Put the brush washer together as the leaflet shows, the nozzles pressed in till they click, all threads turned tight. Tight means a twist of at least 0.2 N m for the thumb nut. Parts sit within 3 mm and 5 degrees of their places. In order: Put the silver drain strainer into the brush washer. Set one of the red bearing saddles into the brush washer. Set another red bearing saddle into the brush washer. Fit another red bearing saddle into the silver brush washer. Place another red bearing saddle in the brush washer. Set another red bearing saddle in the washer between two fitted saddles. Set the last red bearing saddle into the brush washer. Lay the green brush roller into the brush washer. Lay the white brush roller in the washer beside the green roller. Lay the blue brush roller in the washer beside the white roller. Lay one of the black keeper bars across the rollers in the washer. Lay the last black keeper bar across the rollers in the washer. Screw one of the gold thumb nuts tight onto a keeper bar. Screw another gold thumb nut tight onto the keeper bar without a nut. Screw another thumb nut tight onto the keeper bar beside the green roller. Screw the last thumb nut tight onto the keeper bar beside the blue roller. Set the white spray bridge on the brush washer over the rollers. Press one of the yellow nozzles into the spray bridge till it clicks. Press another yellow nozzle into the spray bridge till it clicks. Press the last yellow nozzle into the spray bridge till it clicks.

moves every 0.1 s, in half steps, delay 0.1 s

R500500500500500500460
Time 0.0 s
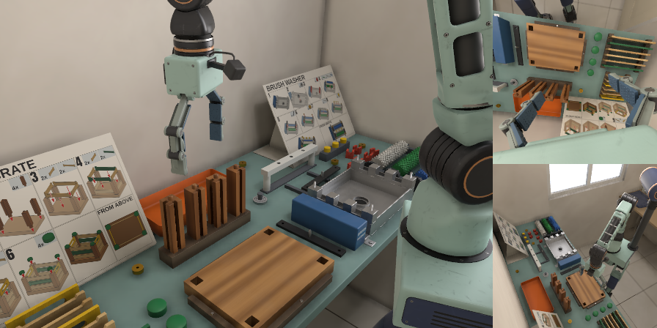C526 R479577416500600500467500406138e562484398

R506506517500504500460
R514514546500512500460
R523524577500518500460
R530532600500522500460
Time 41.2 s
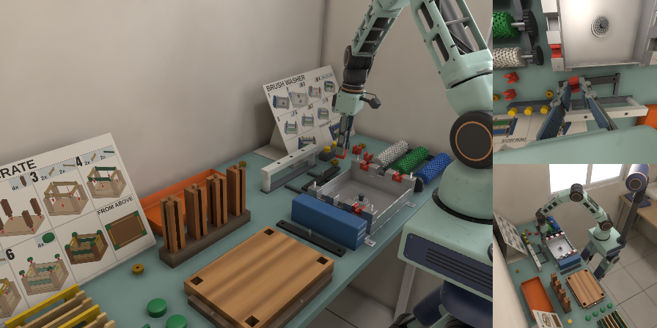C526 R573630542495600499448496414020e587504480

R451482384500514498500
R451482384502514498500
R451482384502514498500
R452486386500514498500
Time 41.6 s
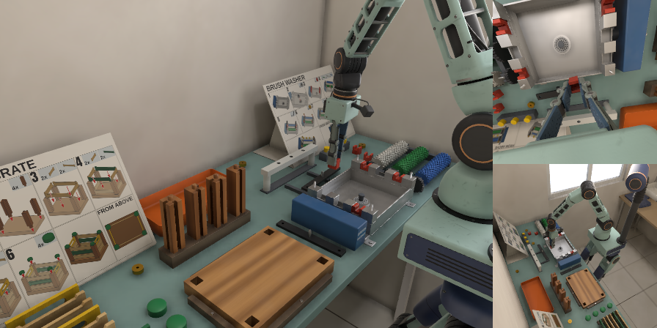C526 R563627519496600501440498420020e584493462

R453492392500514498500
R466516422500510500500
R483540461
R495538489498502500500
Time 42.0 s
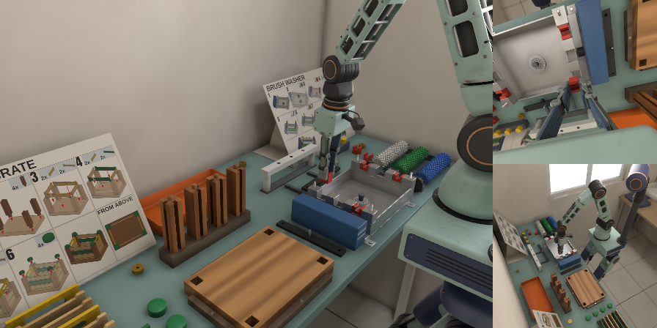C526 R553627496497600503433501426020e584488448

R500518498
R500504498
R498502500
hold
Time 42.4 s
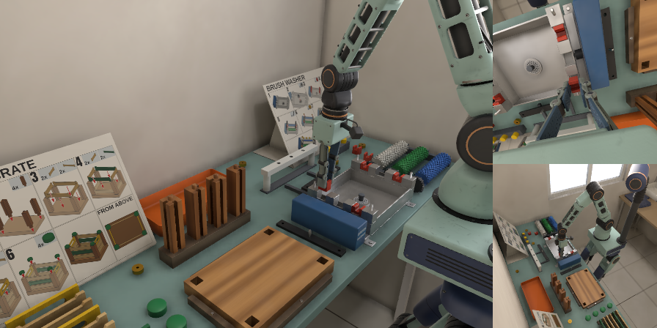C526 R553631495497600502432500426020e581490450

hold
hold
R502506500
R502512502498498500500
R502516502
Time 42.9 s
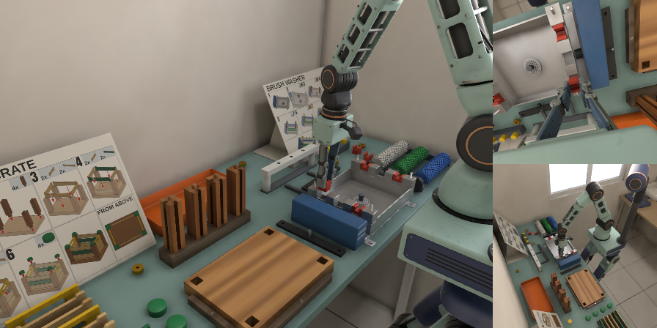C526 R553632495497600502432500426020e580490451

R502518500
R500524500
R500526500
R500526500
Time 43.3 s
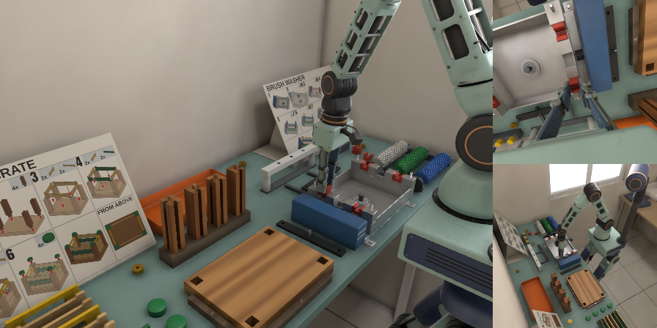C526 R554635495497600501433499426020e578492454

R500522500
R500516500
hold
hold
